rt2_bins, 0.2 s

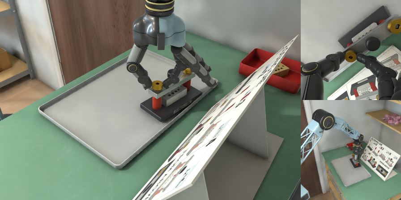R 795 -75 104, 0 -1 -100, 93 36 -1, 24, tips 0 -25 176, 30 124 157, 0 22 178, -30 125 157. Camera 968 -665 538, -24 74 -63, 95 31 0

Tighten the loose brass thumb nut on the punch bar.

0 128 128 128 127 127 62 245 128 135 125 128 123 132 128 118 124 128 124 132
